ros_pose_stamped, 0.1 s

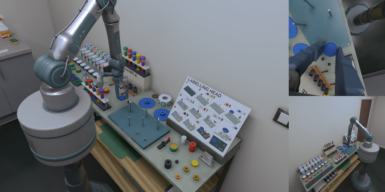R 415 31 1037, 0 -1 -100, -76 65 0, 38. Base. Camera -274 -882 1902, 57 56 -60, 72 -70 2
pose: {position: {x: 0.4154, y: 0.0315, z: 1.0369}, orientation: {x: 0.416, y: -0.909, z: 0.003, w: 0.002}}
gripper: {position: 0.0376}
base: {forward: 0.0000, left: 0.0000, turn_left: 0.000}

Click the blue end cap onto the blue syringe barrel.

pose: {position: {x: 0.4107, y: 0.1007, z: 1.0484}, orientation: {x: 0.499, y: -0.867, z: 0.002, w: -0.001}}
gripper: {position: 0.0354}
base: {forward: 0.0000, left: -0.0001, turn_left: 0.000}
